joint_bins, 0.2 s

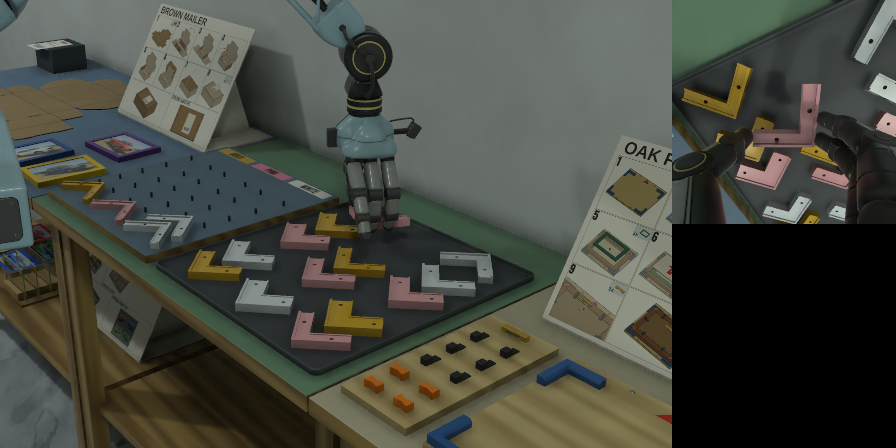R joints -37 54 -33 96 39 42 83, 744 162 69, 0 -2 -100, -15 -99 2, 81, tips 0 -54 176, 30 50 178, 0 51 178, -30 115 165. Torso joints 561. Base. Camera 117 -1204 693, 36 85 -40, 92 -39 1

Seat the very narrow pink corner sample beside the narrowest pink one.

122 112 146 150 111 108 72 112 128 128 128 128 128 128 128 128 128 128 127 129 128 128 128 128
